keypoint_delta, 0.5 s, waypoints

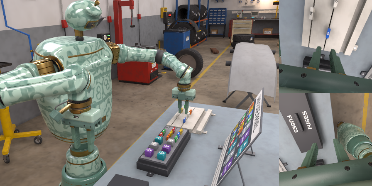R -180 397 679, -1 100 1, -92 -1 39, 40. L 215 518 1212, 0 100 0, 90 0 -44, 22. Base. Camera 618, -1 32 95, 100 3 0

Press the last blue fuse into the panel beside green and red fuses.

R500500500 L516532532500499500500499500 B500500500
